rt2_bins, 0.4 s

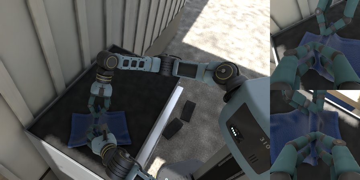R 575 -300 79, 30 51 -80, 94 -31 16, 0, tips 19 -3 131, 19 6 133, -19 6 131, -19 -14 130. L 598 -216 83, 22 -84 -50, -97 -17 -15, 0, tips 19 2 131, 19 -6 133, -19 -4 130, -19 16 130. Camera 618 143 793, -25 -57 -78, -95 28 10

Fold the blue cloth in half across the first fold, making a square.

0 139 122 159 113 72 136 255 128 128 128 128 128 128 128 128 128 128 128 128 136 122 158 131 73 123 255 128 128 128 128 128 128 128 128 128 128 128 128
